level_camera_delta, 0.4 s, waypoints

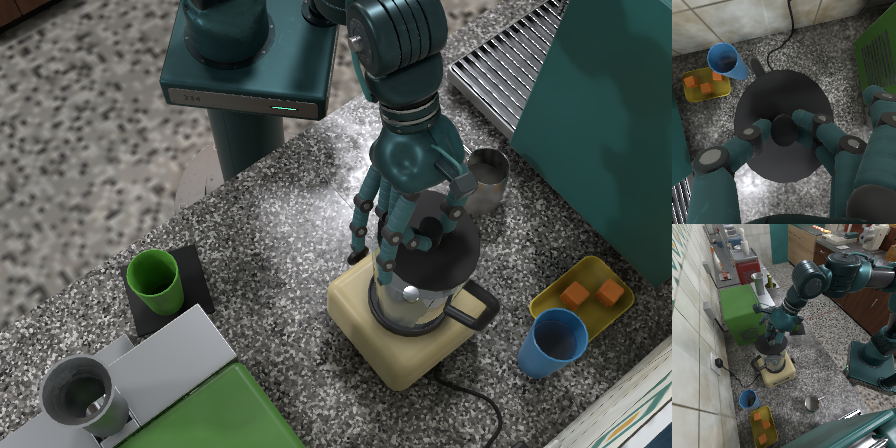R 120 796 369, 22 88 -42, -89 0 -46, 19, tips 0 -21 144, 35 78 145, 12 16 146, -12 18 146, -35 78 145. Camera 1134, 1 91 42, 100 -2 0

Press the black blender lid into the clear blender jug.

R500504498499501500485t500507498i500500500m500495499r500493498l500500500
